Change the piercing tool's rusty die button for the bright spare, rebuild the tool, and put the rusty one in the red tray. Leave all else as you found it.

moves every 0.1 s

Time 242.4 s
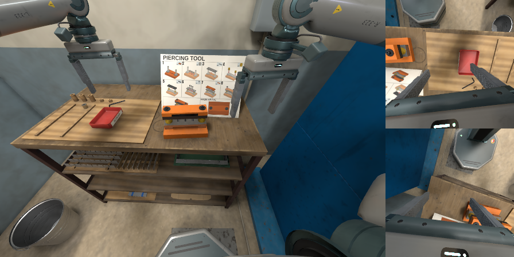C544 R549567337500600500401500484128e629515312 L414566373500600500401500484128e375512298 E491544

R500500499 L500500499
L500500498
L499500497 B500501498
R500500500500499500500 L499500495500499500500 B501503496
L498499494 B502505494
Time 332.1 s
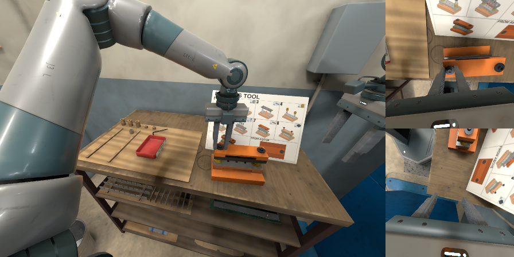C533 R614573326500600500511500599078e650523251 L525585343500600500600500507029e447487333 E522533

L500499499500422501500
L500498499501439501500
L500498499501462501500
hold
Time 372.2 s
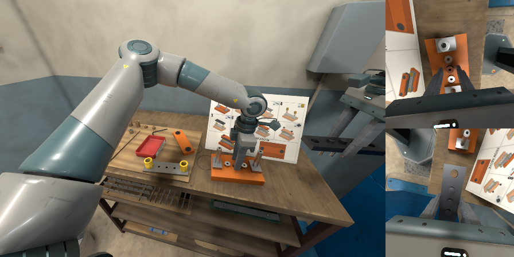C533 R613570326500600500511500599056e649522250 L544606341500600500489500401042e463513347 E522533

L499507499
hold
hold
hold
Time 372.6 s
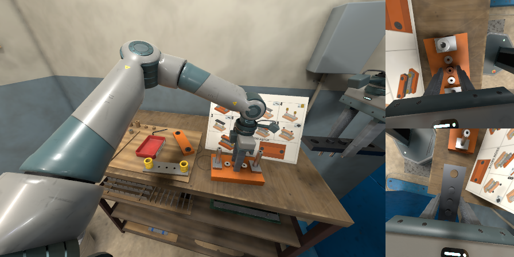C533 R613570326500600500511500599056e649522250 L544608341500600500489500401042e463513348 E522533

L500499498500500500460
L500499498500500500460
L500499498500500500460
hold
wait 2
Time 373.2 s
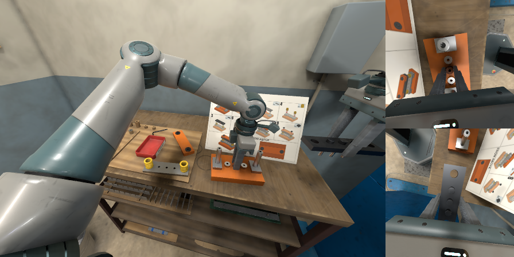C533 R613570326500600500511500599056e649522250 L544608341500600500489500401023e464513348 E522533

L500492499
L500484499
L500472499
L499462499
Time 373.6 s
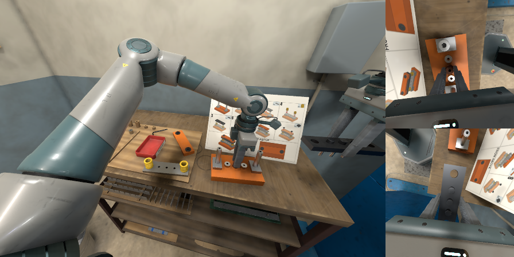C533 R613570326500600500511500599056e649522250 L544604341500600500489500401023e463512347 E522533

L499448499
L499437499e493473486
L498431499
L493433499
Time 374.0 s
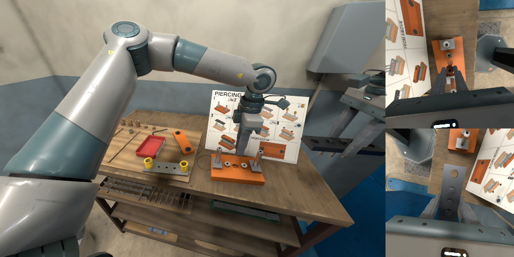C533 R613570326500600500511500599056e649522250 L544585341500600500489500401023e460504343 E522533

L481446504
L465462509
L449478515e451496501
L437489519e441501502
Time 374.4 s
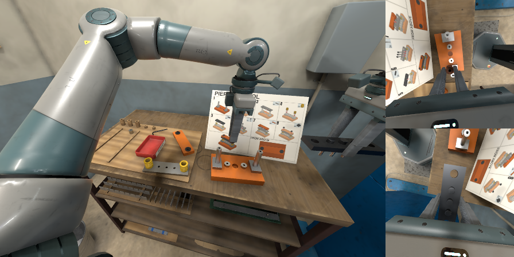C533 R613570326500600500511500599056e649522250 L533574344501600500489500401023e451498341 E522533

L431495521
L428498522
L427499522
L427499522e433515496
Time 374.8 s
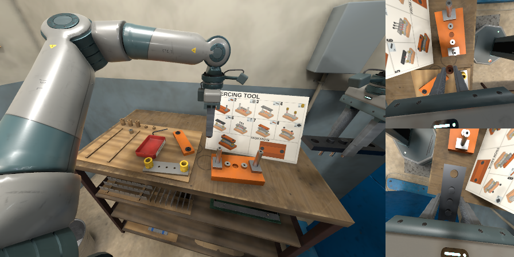C533 R613569326500600500511500599056e649521250 L512573351501600500489500401023e430501341 E522533

L427499522e435515493
L427499522e437517490
L427499522e439519488
L427501522e441522487
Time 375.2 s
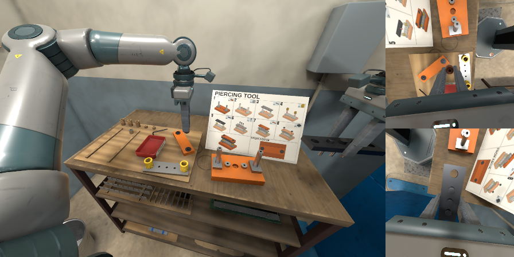C533 R614569326500600500511500599056e649521250 L490573358501600500489500401023e409505338 E522533

L430507521e444526487
L435518519e450529488
L449536515e462532494
L466553509e473533500
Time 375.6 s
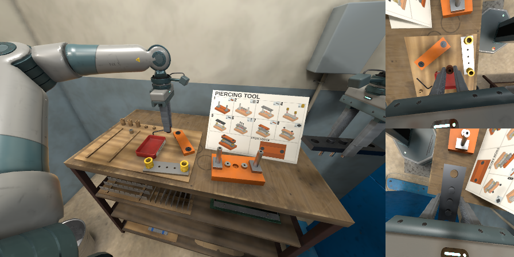C533 R614569326500600500511500599056e650522250 L471580365501600500489500401023e393514334 E522533

L482565504e485533506
L492570501e494532510
L497565499e498528510
L499555498
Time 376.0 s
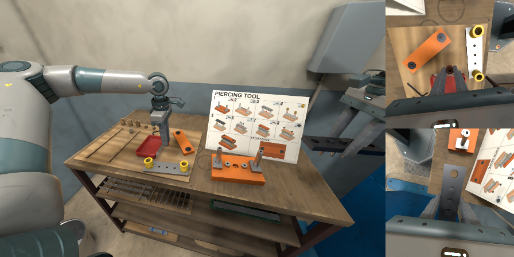C533 R614570326500600500511500599056e649522250 L468600366500600499489499401023e389523336 E522533

L500541497
L500528497
L500515498
L500507498
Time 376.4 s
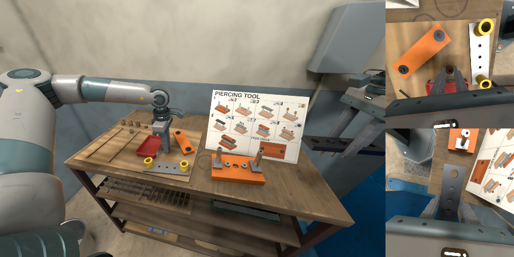C533 R614569326500600500511500599056e649522250 L468609365500600500489500401023e388528338 E522533

hold
hold
L500500498500500500519
hold
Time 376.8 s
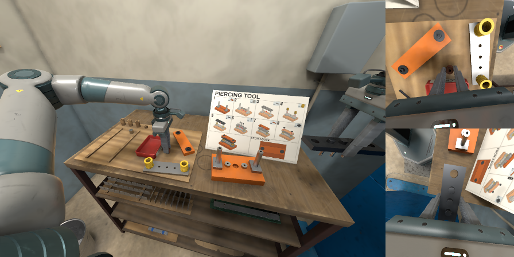C533 R614569326500600500511500599056e649522250 L468610365500600500489500401024e388528338 E522533

hold
hold
L501497498
L501488499
L500477499
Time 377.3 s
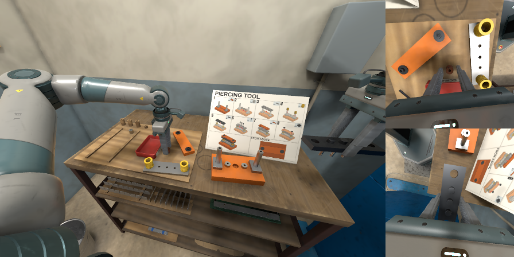C533 R614569326500600500511500599056e649522250 L468609365500600500489500401042e388528338 E522533

L495464502
L488458506
L476464514e487492488
L464476522e482500487
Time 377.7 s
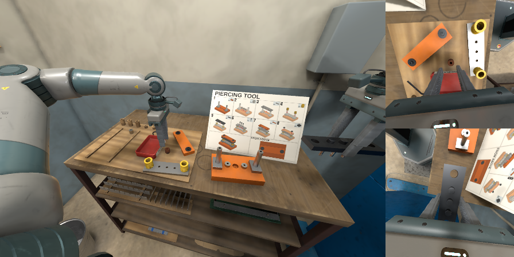C533 R614569326500600500511500599056e649522250 L464598368501600500489500401042e386525335 E522533

L453487530e478507486
L445494535e476513486
L441498538e477515487
L440499538e480514488
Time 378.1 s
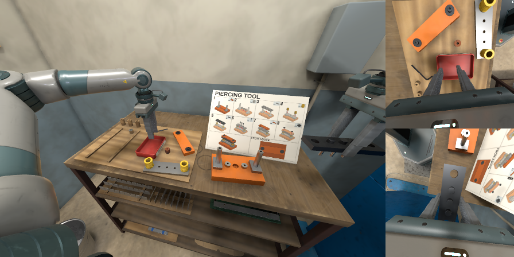C533 R614569326500600500511500599056e649522250 L448596379501600499489500401042e379528330 E522533

L440499538
L439499539
L439499539
L439499539
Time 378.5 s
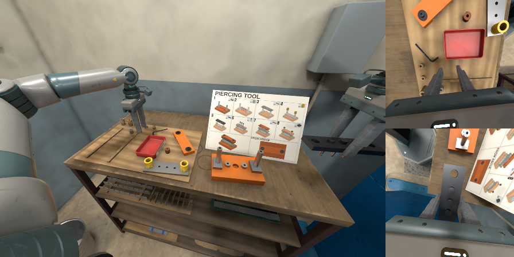C533 R614569326500600500511500599056e650522250 L429596391501600499489499401042e373532327 E522533

L440499538e498505500
L442500537
L449508532
L458518527
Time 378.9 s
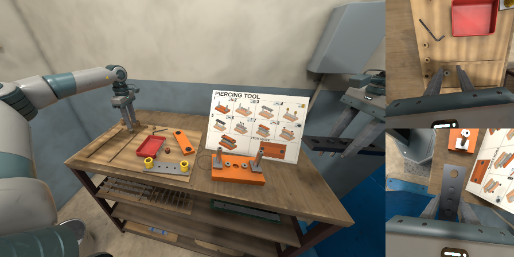C533 R614569326500600500511500599056e650522250 L412597402501600499489499401042e372534327 E522533

L471526517
L484529510
L493521503
L498512500
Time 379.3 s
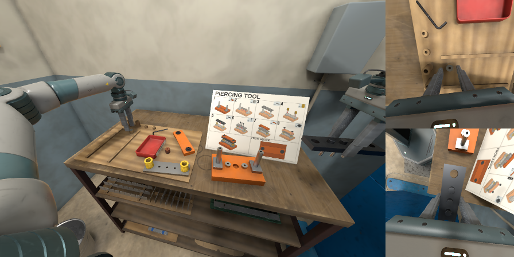C533 R614569326500600500511500599056e650522250 L407605406501600499489499401042e373538327 E522533

hold
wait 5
L501498498
hold
hold
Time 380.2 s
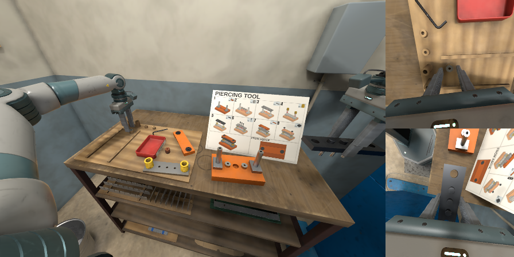C533 R614569326500600500511500599056e650522250 L407606406500600500489500401042e372538327 E522533

L502505498
L502511498
L502512498
hold
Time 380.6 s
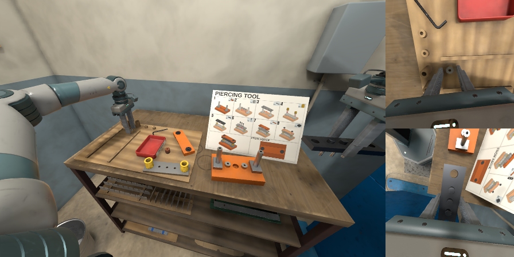C533 R614569326500600500511500599056e650522250 L407609406500600500489500401042e372539328 E522533

hold
L501500498501501500500
hold
L500499499500501500460
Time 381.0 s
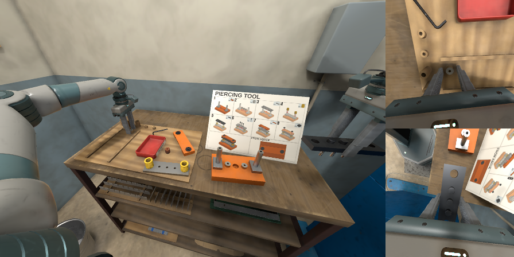C533 R614569326500600500511500599056e650522250 L407610406500600500489500401042e372539327 E522533

L500498499500500500460
L500498499500500500460
hold
hold
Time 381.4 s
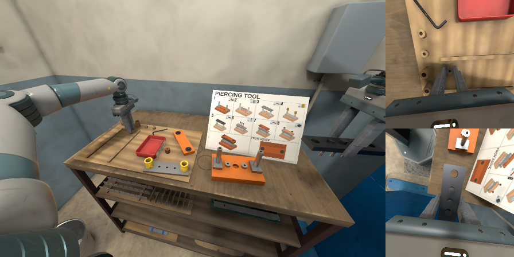C533 R614569326500600500511500599056e650522250 L407610406500600500488500401023e372539328 E522533

L500499498500500500477
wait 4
L500486498
L500472498e505488502
L501451498e507480501
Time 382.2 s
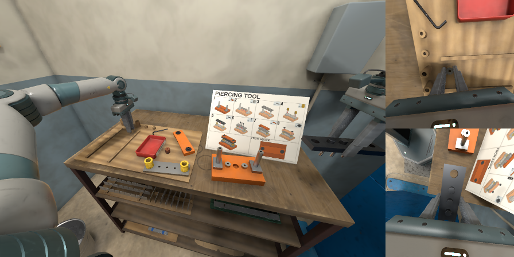C533 R614569326500600500511500599056e650522250 L407607406500600500488500401023e372539327 E522533

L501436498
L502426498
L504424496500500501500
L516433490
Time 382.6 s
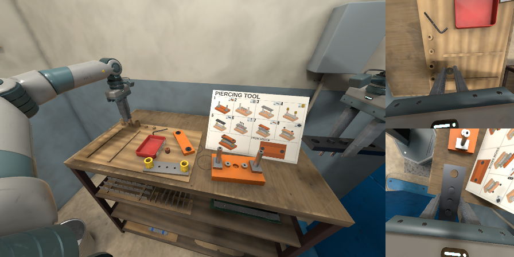C533 R614569326500600500511500599056e650522250 L408590406500600500488500401023e374531327 E522533

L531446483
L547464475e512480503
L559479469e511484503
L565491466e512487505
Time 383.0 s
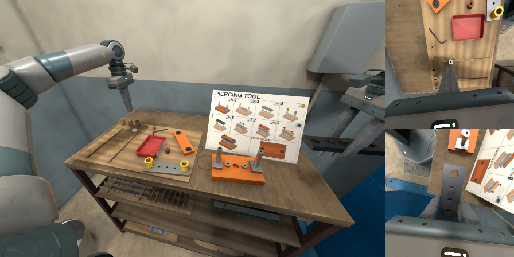C533 R614569326500600500511500599056e650522250 L417574402499600500488500401000e378524328 E522533

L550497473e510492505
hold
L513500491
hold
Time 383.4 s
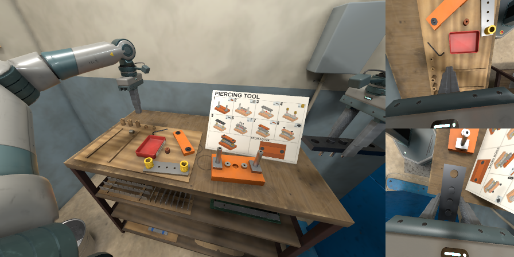C533 R614570326500600500511500599056e649522250 L431573394499600500488500401000e379522328 E522533

hold
hold
L494504501500501495540
L487510504499502489500
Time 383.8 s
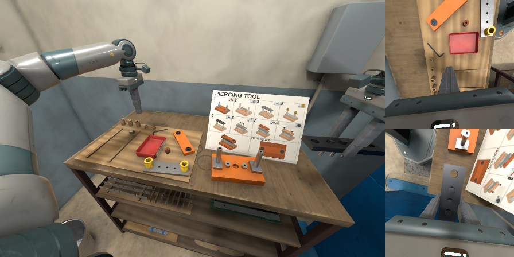C533 R614570326500600500511500599056e649522250 L432574394500600500488500401008e379523328 E522533

L477519509498503481500
L469525512496503474500
L464529515496503470500
L461530515495503468500
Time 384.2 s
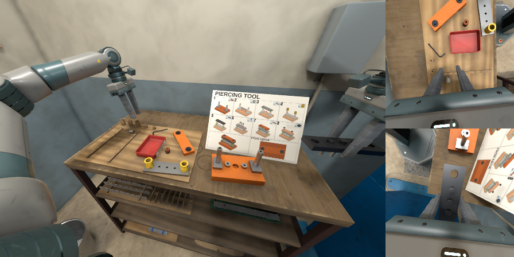C533 R614569326500600500511500599056e649522250 L425579397519598497485499401040e372532325 E522533

L460529516495503468500
L460529516495503468500
L461530515495503470500
L465532513496502473500
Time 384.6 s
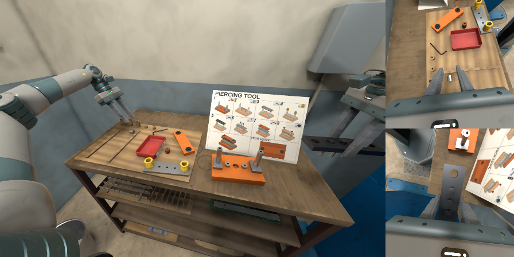C533 R614569326500600500511500599056e650522250 L413589402550586489481499402040e369542326 E522533

L473534510498502479500
L481536506499501486500
L490534502
L495530500500500497500
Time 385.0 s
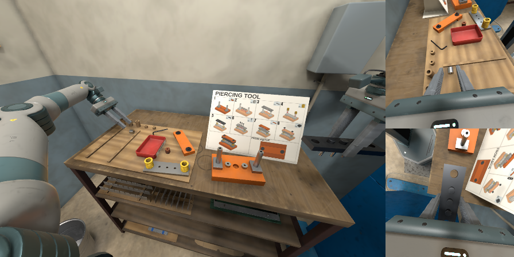C533 R614570326500600500511500599056e650522250 L405601406569571485479500402040e374551331 E522533

L499520498
hold
hold
hold
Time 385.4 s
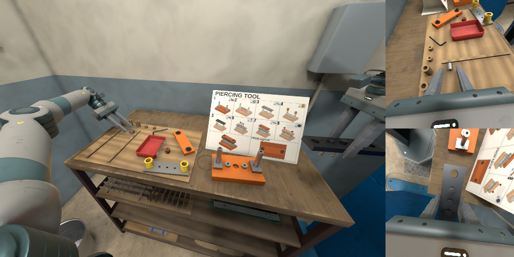C533 R614569326500600500511500599056e650522250 L404606406569571485479500402040e375553332 E522533

L500499498
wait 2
L505503497
L509507496e501502502
L512510495e499501499
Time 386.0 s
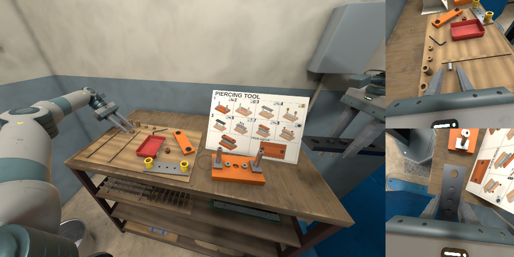C533 R614569326500600500511500599056e650522250 L405607406569571485479500402040e374553331 E522533

L512511495
L509508496500499500500
hold
L502501497
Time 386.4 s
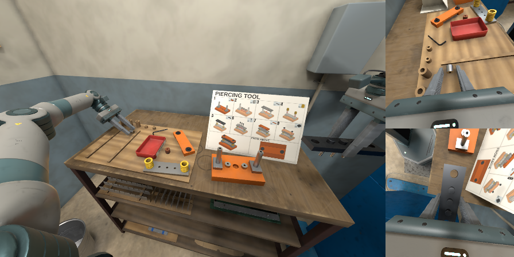C533 R614570326500600500511500599056e650522250 L408611405569571486480500402040e373554330 E522533

L501499497500500500460
hold
hold
hold
L500497498
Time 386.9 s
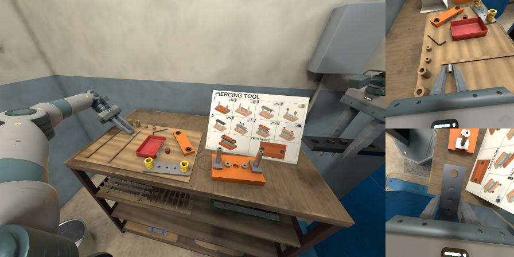C533 R614570326500600500511500599056e650522250 L408611405569571485480500402023e373554330 E522533

L500489498
L500480498500500501500
L500475496502500509500
L499478493504500519500
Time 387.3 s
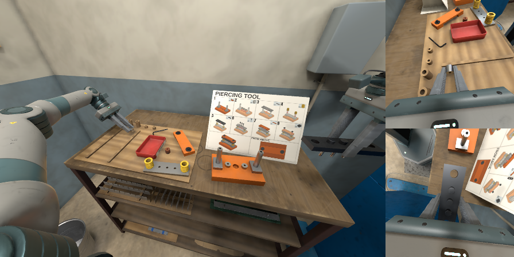C533 R614570326500600500511500599056e650522250 L408606405566574486480499402023e372552329 E522533

L498485491506500528500
L496492490507500533500
L496496490508500535500
L495499491508500535500e497481493
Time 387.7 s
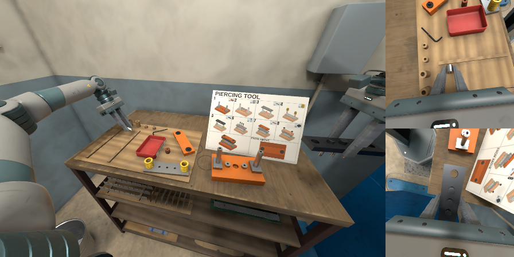C533 R614570326500600500511500599056e650522250 L407604402538592491480499402023e368545324 E522533

L495499491509501535500e500481496
L494499491508501536500
L494498490508501536500
L494497491508500536500
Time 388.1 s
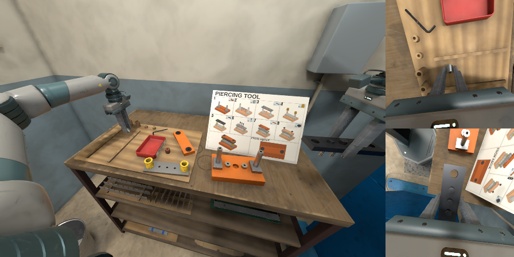C533 R614570326500600500511500599056e650522250 L406605400506600498479499402023e368540323 E522533

L494496491509500536500
L495494491509500536500
L495494491508500536500
L496494490508500536500e530484523
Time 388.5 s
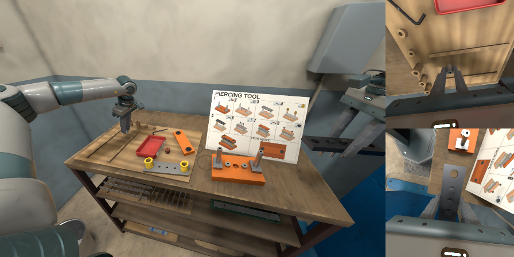C533 R614570326500600500511500599056e650522250 L404604398468595507480500402023e372535326 E522533

L496497490508500536500e535484526
L497501490508500535500
L498509492506500527500
L499517494504500518500
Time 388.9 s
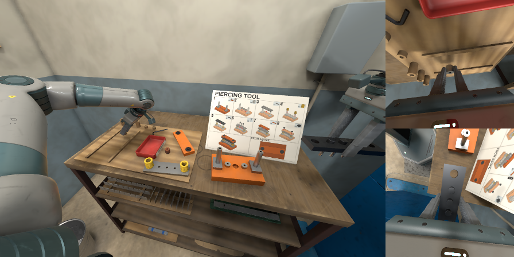C533 R614570326500600500511500599056e649522250 L402605395434574514480500402023e381531334 E522533

L499519496
L499516497
L500510498
hold
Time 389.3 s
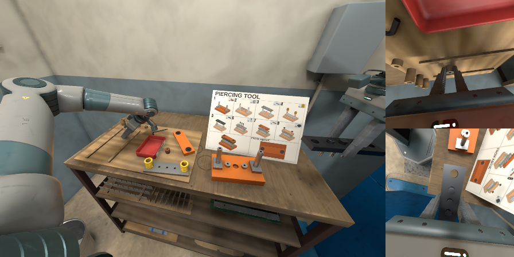C533 R614570326500600500511500599056e650522250 L402610395431571514480500402023e385533336 E522533

hold
hold
hold
hold
L500500498500500500519
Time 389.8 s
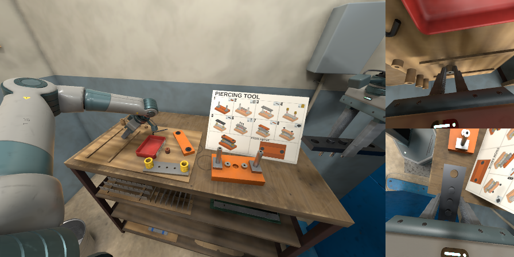C533 R614570326500600500511500599056e650522250 L402610395431571514480500402023e385534337 E522533

hold
hold
hold
L500497498499499494500
